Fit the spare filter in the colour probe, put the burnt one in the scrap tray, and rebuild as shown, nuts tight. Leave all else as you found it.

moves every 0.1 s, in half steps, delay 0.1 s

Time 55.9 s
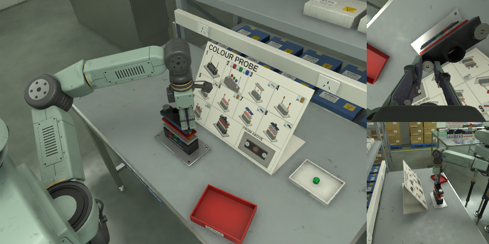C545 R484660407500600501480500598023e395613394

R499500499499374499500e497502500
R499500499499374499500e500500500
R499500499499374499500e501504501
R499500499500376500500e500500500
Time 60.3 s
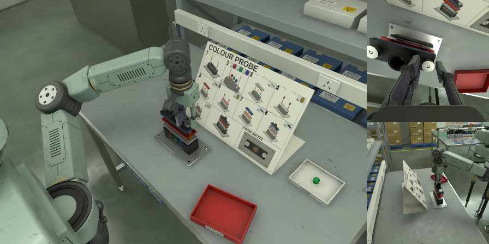C545 R483660407500600500570500428033e396622399

R500502500500586500500
R500500500500536500500
hold
hold
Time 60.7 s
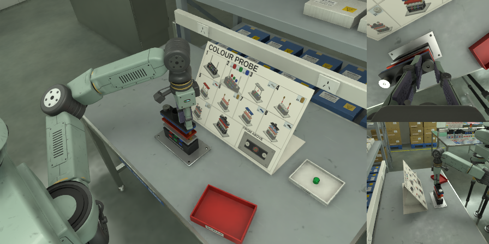C545 R483660407500600500527500404024e397626400

R500500500
R500500500500496500495e499490496
R500500500500460500500
R500500500500412500500
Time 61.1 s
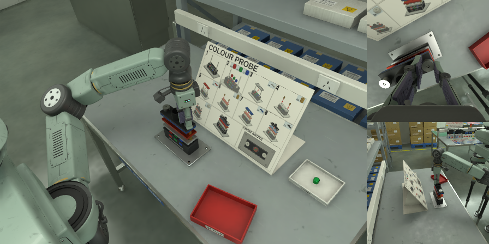C545 R483660407500600500530500405023e397624399

R500500500500384500500
R500500500500376500500
R500500500500376500500
R499500501500374500500
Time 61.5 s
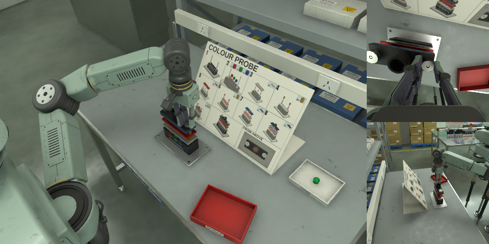C545 R484660407500600500590499456023e395616396

R499500501500376500500e497474489
R499500501500374500500e501488496
R499500501500376500500e501496499
R499500501500376500500e501504501
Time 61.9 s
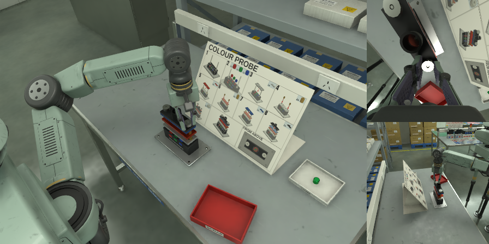C545 R484660407501600500595499533023e395613395

R499500501499374501500e499498499
R499500501499374501500e500500500
R497500500500374500500e500494497
R497500500500376500500e499504501
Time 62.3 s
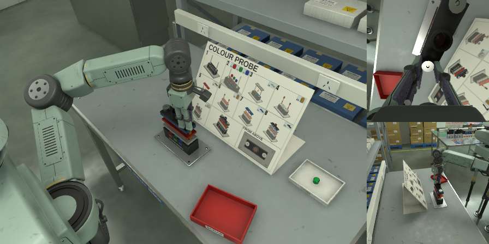C545 R484660407500600500524500597023e395612394

R497500500500376500500e500500500
R497500500500378500500e499504501
R497500500500374500500e500506503
R497500500499376501500e500500500
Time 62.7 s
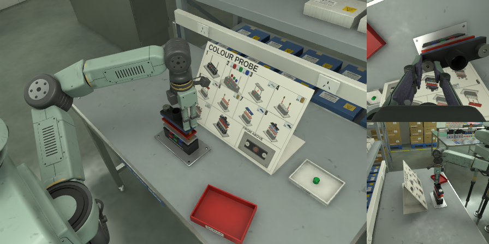C545 R484660407500600500449500586023e395612394

R497500500500376500500e499504501
R499500499500376500500e499498499
R499500499500376500500e499504501
R499500499499376499500e499494496
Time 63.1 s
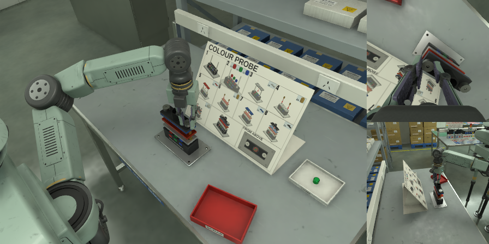C545 R484660407500600501400500502023e395612394

R499500499499378499500e500500500
R499500499500376500500e500500500
R499500499500374500500e501502501
R500500500500378500500
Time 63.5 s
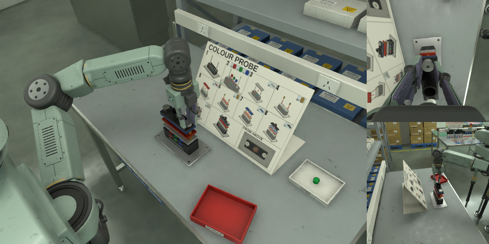C545 R483660407500600500426500433023e395612394

R500500500500414500500
R500500500500462500500
hold
hold
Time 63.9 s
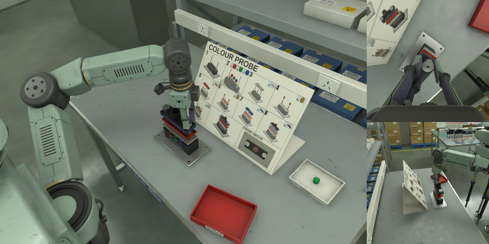C545 R483660407500600500478500402023e395609392

R500500500500500500510
hold
hold
hold
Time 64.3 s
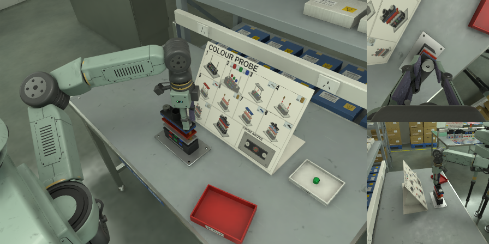C545 R483660407500600500478500402033e395609392

R500500500500504500500
R500500500500540500500e502522513
R500500500500586500500
R500500500500616500500
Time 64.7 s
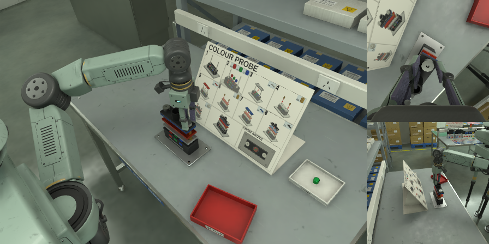C545 R483660407500600500451500413033e395613395

R500500500500622500500
R500500500500624500500
R500500500500626500500e509526511
R500500500501624501500e507516507
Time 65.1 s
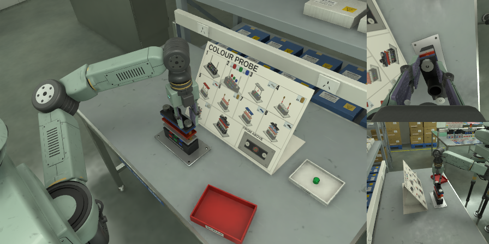C545 R483660407501600500401500483033e396620398

R500500500501624501500e503500500
R500502500500624500500e501502501
R500500500500622500500e499496499
R500500500500624500500e501502501
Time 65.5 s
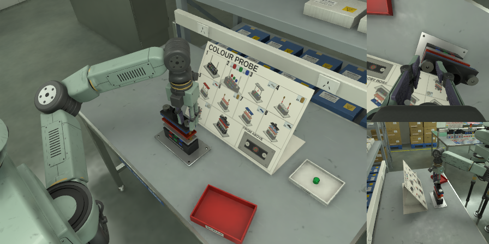C545 R484660407500600500424500565033e396621398

R500500500500626500500e499496499
R500500500500622500500e500502500
R499500501500622500500e499498499
R500500500500624500500e501504501
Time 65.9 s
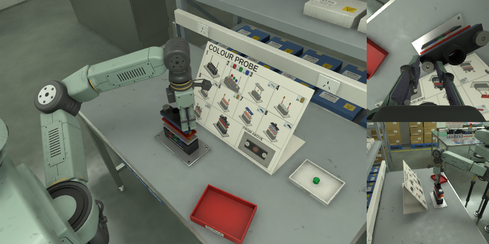C545 R483660407500600500503500600033e396621398

R500500500500624500500e499496499
R500500500500624500500e501502501
R500500500500624500500e499496499
R500500500500626500500e501502501
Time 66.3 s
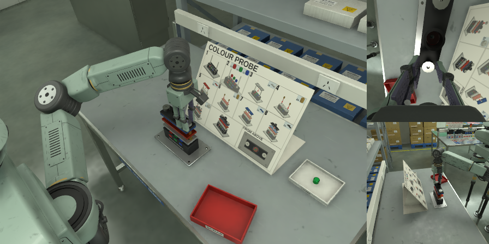C545 R483660407500600500580500560033e396621398

R500500500500622500500e499496499
R500500500500624500500e501502501
R500500500500624500500e499498499
R500500500500624500500e500502500
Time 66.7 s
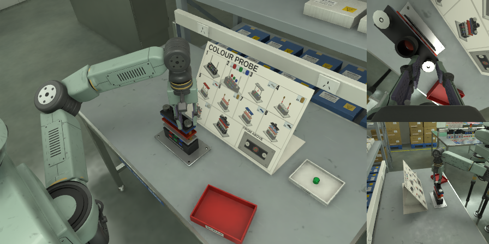C545 R483660407500600500597500477033e396621398

R500500500500626500500e499498499
R500500500500622500500e501504501
R500500500500620500487
R500500500500584500500
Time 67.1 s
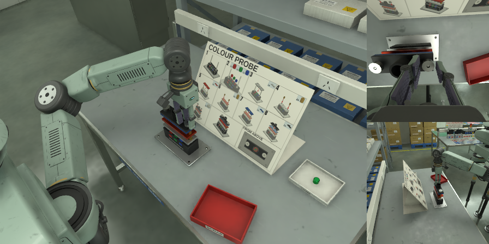C545 R483660407500600500544500410032e397623399

R500500500500538500500
R501500499
hold
hold
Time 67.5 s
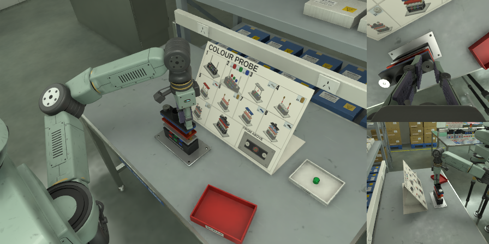C545 R484660407500600500528500404024e397624400

R499500501500496500495
R499500501500460500500
R499500501500412500500e491464486
R499500501500382500500
R499500501500376500500
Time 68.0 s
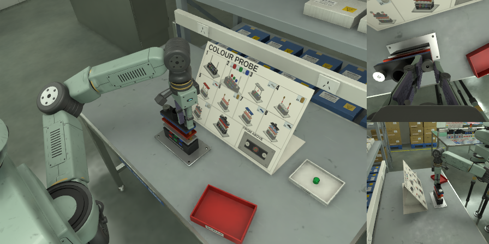C545 R484660407500600500563499422023e396619397

R499500501501374501500
R499500501500372500500e497468486
R499500501500376500500e498480490
R497500500500376500500e499498499
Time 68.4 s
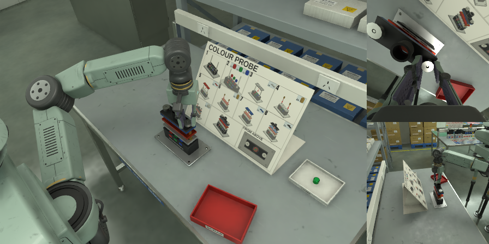C545 R484660407501600500600499499023e395613395

R497500500500372500500e500500500
R497500500499376501500e501502501
R497500500500376500500e500494497
R497500500500374500500e499498499
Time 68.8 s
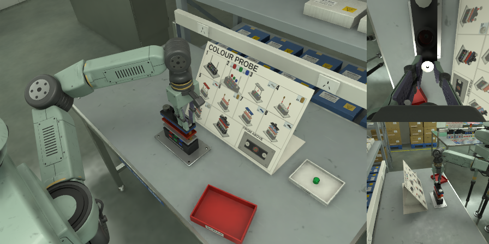C545 R484660407500600500564500577023e395612394

R499500499500372500500e500500500
R499500499499374499500e499498499
R499500499499376499500e499504501
R499500499500376500500e499498499
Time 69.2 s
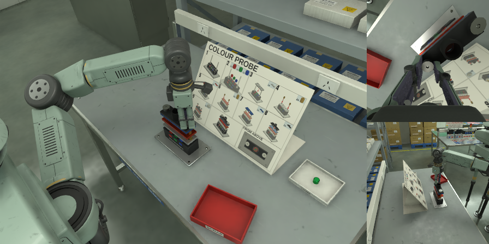C545 R484660407501600500480500598023e395612394

R499500499499374501500e503504503
R500500500500374500500e501502501
R500500500500374500500e501502501
R500500500500376500500e499504501
